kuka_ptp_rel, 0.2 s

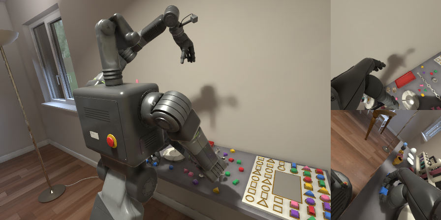R joints 29 13 -68 101 49 -67 -29, 260 105 17, -1 0 -100, -12 99 0, 18, tips 15 30 124, 24 63 125, 6 63 125, -10 41 65, -22 39 59. L joints 128 3 -77 75 88 -103 72, 420 -64 591, 0 0 -100, -100 0 0, 96, tips 15 12 123, 21 -106 124, 4 -106 125, -13 -107 122, -28 -104 102. Torso joints 377. Base. Camera -379 -496 608, 76 58 -29, 58 -81 -9

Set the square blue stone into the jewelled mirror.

R: PTP_REL {A1 0.43, A2 0.17, A3 0.30, A4 1.10, A5 0.25, A6 -0.94, A7 0.69}
R: GRIP(2.5)
R: SET_thumb({thumb_x 0.4, thumb_y 2.6, thumb_z -1.0})
R: SET_index({index_x -0.1, index_y -1.5, index_z -0.4})
R: SET_middle({middle_x 0.1, middle_y -1.8, middle_z -0.9})
R: SET_ring({ring_x 0.0, ring_y 0.0, ring_z -1.4})
R: SET_little({little_x 0.5, little_y 0.5, little_z -1.4})
